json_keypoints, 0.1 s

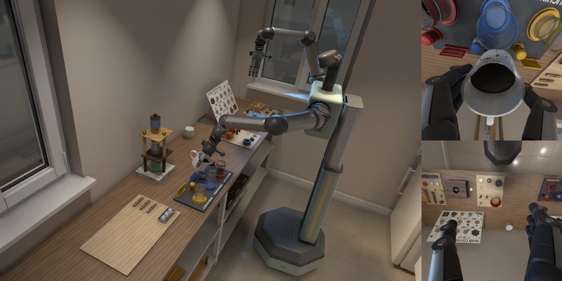R 525 -193 562, 0 0 -100, 0 100 0, 126, tips 0 -75 145, 23 74 147, 0 74 147, -23 74 147. L 643 455 183, 36 -1 -93, 3 100 1, 80, tips 0 51 145, 23 -42 146, 0 -47 147, -23 -40 147. Base. Camera 192 1832 1198, 24 -82 -52, -94 -33 9
{"right": {"points": [525.5, -192.9, 681.8, 525.1, -266.1, 561.9, 525.1, -120.0, 561.7], "thumb": [0.0, -75.3, 145.1], "index": [23.0, 73.6, 146.7], "middle": [0.0, 73.6, 146.7], "ring": [-23.0, 73.6, 146.7]}, "left": {"points": [599.6, 456.2, 294.3, 645.1, 505.3, 182.9, 641.7, 405.6, 182.2], "thumb": [0.0, 50.8, 144.9], "index": [23.0, -41.6, 146.4], "middle": [0.0, -46.7, 146.7], "ring": [-23.0, -40.4, 146.7]}, "base": [0.0, 0.0, 0.000]}

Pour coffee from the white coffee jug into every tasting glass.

{"right": {"points": [525.3, -193.3, 681.8, 525.0, -266.6, 561.9, 525.0, -120.5, 561.7]}, "left": {"points": [594.2, 456.6, 286.6, 645.3, 497.9, 177.6, 642.0, 412.8, 177.0], "thumb": [0.0, 21.3, 142.0], "index": [23.0, -25.2, 144.4], "middle": [0.0, -29.2, 145.6], "ring": [-23.0, -24.0, 144.7]}}
